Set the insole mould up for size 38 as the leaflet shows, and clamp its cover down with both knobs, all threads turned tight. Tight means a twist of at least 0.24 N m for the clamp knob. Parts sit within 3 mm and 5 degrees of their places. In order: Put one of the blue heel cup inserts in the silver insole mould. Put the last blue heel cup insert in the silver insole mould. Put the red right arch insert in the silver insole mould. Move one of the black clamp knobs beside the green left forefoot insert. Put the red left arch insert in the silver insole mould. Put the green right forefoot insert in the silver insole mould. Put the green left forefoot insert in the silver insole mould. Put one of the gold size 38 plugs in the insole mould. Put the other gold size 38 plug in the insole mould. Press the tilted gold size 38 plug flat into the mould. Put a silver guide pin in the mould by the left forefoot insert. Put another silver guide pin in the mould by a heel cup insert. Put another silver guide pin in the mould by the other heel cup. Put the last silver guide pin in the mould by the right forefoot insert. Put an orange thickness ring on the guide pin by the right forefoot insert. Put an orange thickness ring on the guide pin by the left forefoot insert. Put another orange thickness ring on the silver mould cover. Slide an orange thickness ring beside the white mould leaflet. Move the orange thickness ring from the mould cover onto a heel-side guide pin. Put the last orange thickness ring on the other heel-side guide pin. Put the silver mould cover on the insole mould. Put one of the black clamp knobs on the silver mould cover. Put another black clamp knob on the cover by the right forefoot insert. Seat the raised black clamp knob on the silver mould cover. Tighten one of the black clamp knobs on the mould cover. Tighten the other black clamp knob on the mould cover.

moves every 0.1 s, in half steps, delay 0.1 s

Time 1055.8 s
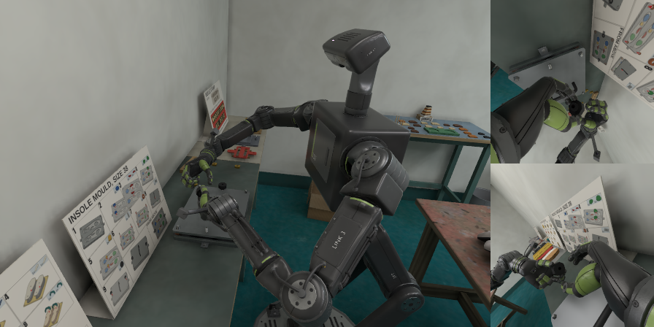C525 R471625480533526409407495465046t515516625i524577625m507577625r490540566l478539559e534599578 L476629465471486595504401487027t515475624i523433625m507435625r490457557l478458552e538620358

R506502483488510489500
R503500494494504497500
hold
R501498499
hold
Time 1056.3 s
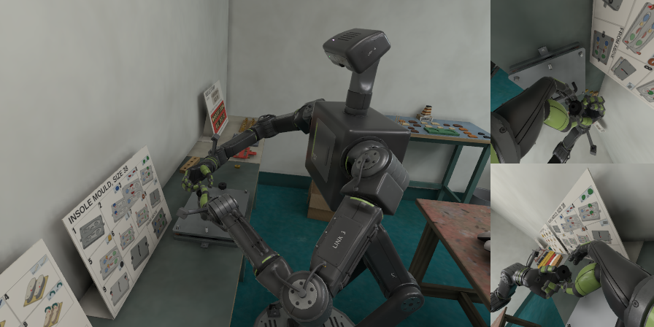C525 R471625476528513405404500471046t515516625i524577625m507577625r490540566l478539559e537606576 L476629465471486595504401487027t515475624i523433625m507435625r490457557l478458552e538620358

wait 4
R503498500
hold
hold
hold
R505496490503508494500t500503500i500499500m500499500
R508494482505514490500t500508499i500497500m500497499r500500499l501500499e504496504
R510496475t500503500i500499500m500499500r500501500l501500500
R508498474t500506499i500497500m500496500r500500499l500500499
